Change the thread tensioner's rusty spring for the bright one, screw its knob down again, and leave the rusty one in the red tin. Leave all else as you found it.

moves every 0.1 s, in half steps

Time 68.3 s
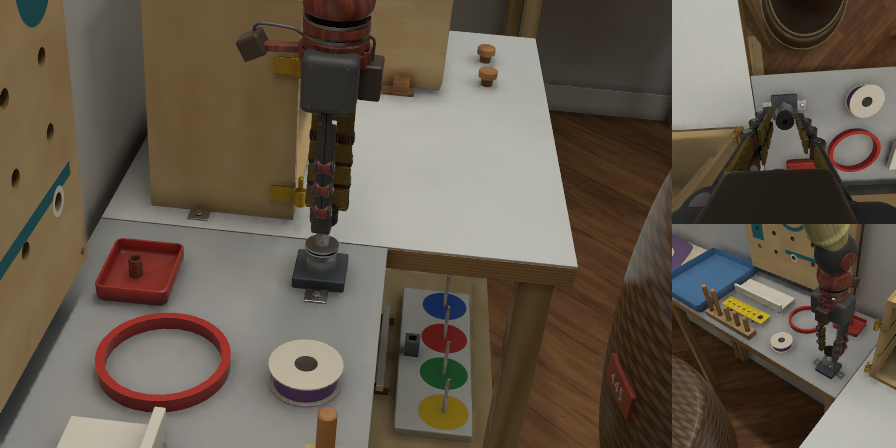C533 R507634467500600500487500401038e553473444

R502496498500404500500
R504496497500390500500
R504496499500386500500
R502496498500386500500
R500496498500386500500
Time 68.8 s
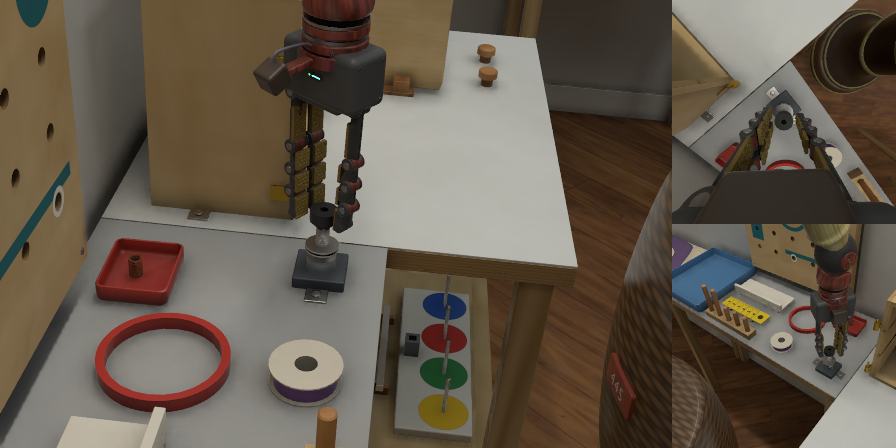C533 R507634466500600500573500432038e553473444

R502498498500386502500
R502498500500386502500
R502496500502386500500
R502496500502386500500
R502496498500386500500
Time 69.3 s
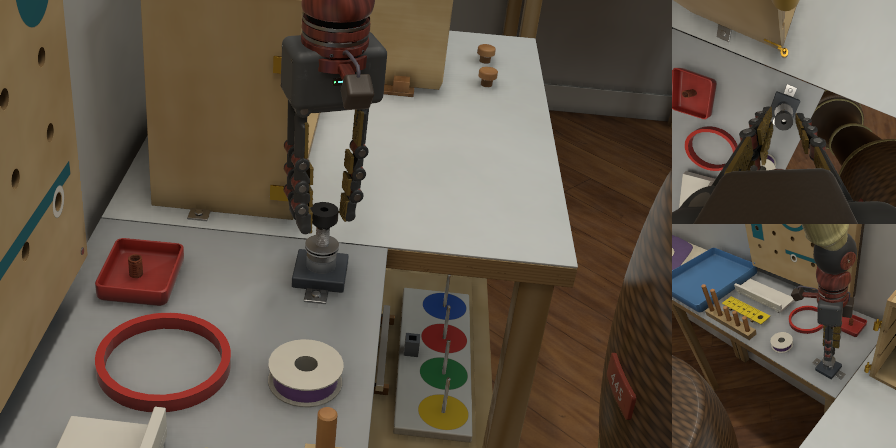C533 R507634466500600500592500539038e553473443

R502496498500386500500
R502496498500386500500
R502496498500386500500
R502496500500386500500
R502498500500386500500
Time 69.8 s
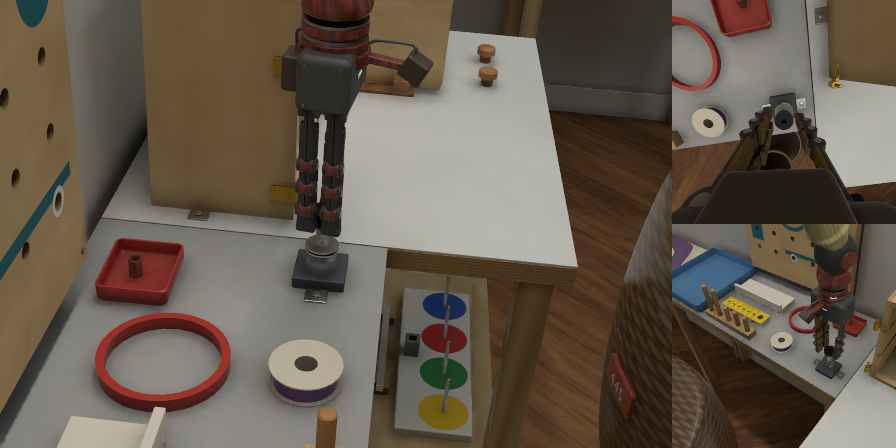C533 R507634466500600500514500599038e553473443

R502498500500386502500
R502496498500386502500
R502496498500386500500
R502496498502386500500
R502498498500384500500
